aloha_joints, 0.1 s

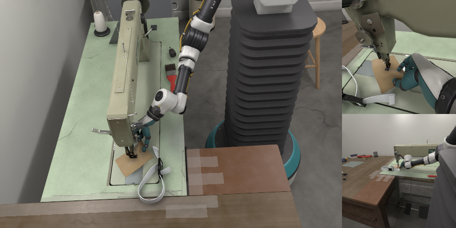R joints 7 28 57 -23 -39 127, 456 -587 13, 59 -6 -80, -11 -99 0, 13, tips 16 27 124, 16 68 125, 6 43 67, -10 40 59, -21 40 54. Torso joints 431. Camera 1319 -397 1081, -70 -4 -71, 1 100 -7
[0.125, 0.488, 0.988, -0.407, -0.682, 2.218, 0.14, 0.016, 0.027, 0.124, 0.016, 0.068, 0.125, 0.006, 0.043, 0.067, -0.010, 0.040, 0.059, -0.021, 0.040, 0.054, 0.431]

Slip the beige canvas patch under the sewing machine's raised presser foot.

[0.041, 0.479, 1.133, -0.519, -0.778, 2.300, 0.17, 0.015, 0.025, 0.124, 0.015, 0.070, 0.125, 0.006, 0.044, 0.066, -0.010, 0.041, 0.059, -0.021, 0.041, 0.053, 0.431]
